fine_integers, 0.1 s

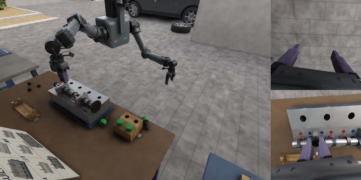R 386 -750 1035, 0 0 -100, 96 28 0, 21. L 615 182 667, 0 0 -100, 0 100 0, 94. Base. Camera 1196 -1005 1526, -53 59 -61, 74 67 1
38639,-75026,103512,18880,25077,-31,2144,61501,18238,66674,1,31413,-7,9400,0,0,0

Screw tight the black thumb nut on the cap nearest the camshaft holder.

38655,-74927,103512,23946,20304,-38,3690,61494,18296,66688,1,31416,0,9400,-15,21,-2
